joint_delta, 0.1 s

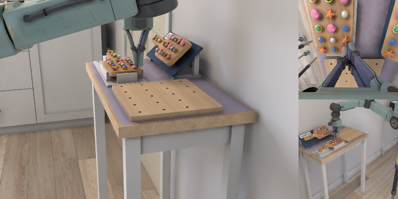R joints 10 104 -86 97 -76 92 -5, 623 331 54, 0 0 -100, 100 4 0, 0. Torso joints 544. Camera 412 -730 317, 21 92 -34, 97 -23 0

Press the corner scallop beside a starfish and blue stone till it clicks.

R500507507498507506500501
